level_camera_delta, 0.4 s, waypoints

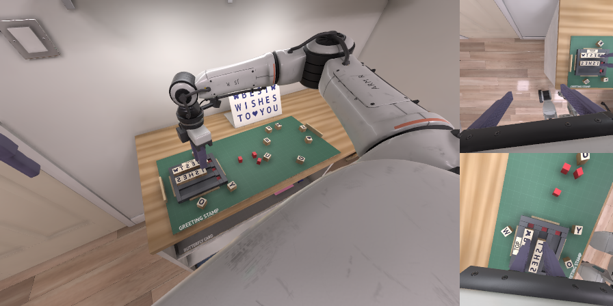R -103 419 345, 0 100 0, 56 0 -83, 32. L -377 195 108, 0 100 0, 82 0 58, 128. Base. Camera 493, 0 74 68, 100 0 0

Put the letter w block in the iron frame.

R472502562500436500502 L500500501 B500500500
